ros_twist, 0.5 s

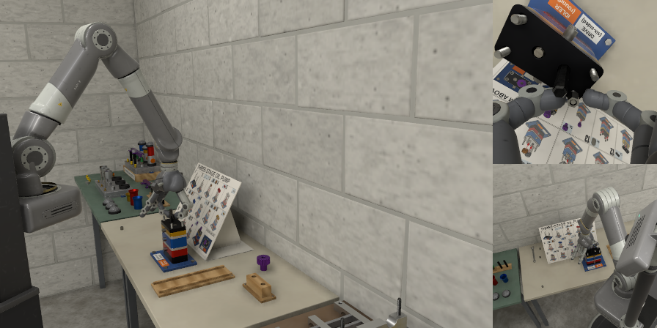R 475 -162 143, 0 1 -100, -1 100 1, 18, tips 0 -22 157, 30 116 164, 0 19 160, -30 121 161. Base. Camera -706 -1123 645, 86 47 -21, 48 -88 -3

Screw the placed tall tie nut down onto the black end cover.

twist: {linear: {x: -0.010, y: 0.001, z: -0.001}, angular: {x: -0.01, y: 0.01, z: -0.02}}
gripper: {position: 0.018}
thumb: {thumb_x: 0.000, thumb_y: 0.000, thumb_z: 0.000}
index: {index_x: 0.000, index_y: 0.009, index_z: -0.010}
middle: {middle_x: 0.000, middle_y: 0.000, middle_z: 0.000}
ring: {ring_x: 0.000, ring_y: 0.000, ring_z: 0.000}
cmd_vel: {linear: {x: 0.000, y: 0.000}, angular: {z: 0.000}}
